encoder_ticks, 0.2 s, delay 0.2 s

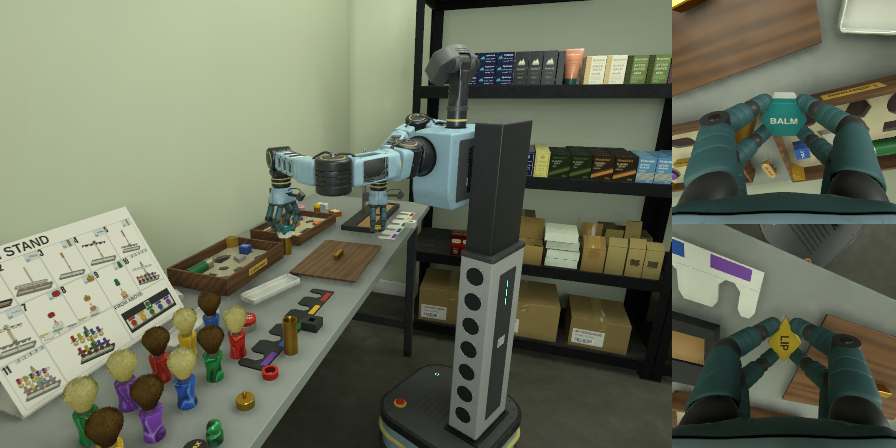R joints 101 -3 -108 105 -84 70 151, 291 90 66, 0 0 -100, -70 71 0, 8, tips 19 -11 131, 19 13 131, -19 13 131, -19 -13 131. L joints 100 96 -100 113 -90 91 114, 370 448 125, 0 -2 -100, -13 99 -2, 22, tips 19 19 131, 19 -19 131, -19 -20 131, -19 20 131. Torso joints 699. Base. Camera -701 1247 553, 69 -66 -30, -69 -72 -1
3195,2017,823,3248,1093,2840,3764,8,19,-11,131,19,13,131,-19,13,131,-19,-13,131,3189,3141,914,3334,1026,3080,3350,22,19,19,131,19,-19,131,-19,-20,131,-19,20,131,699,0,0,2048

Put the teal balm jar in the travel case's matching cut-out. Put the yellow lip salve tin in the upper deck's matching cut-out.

3195,2017,822,3248,1093,2840,3764,0,19,-1,127,19,-2,124,-19,-2,124,-19,2,125,3152,3104,931,3040,1024,3057,3240,7,18,8,127,19,-3,125,-19,-5,125,-19,4,125,699,0,0,2048
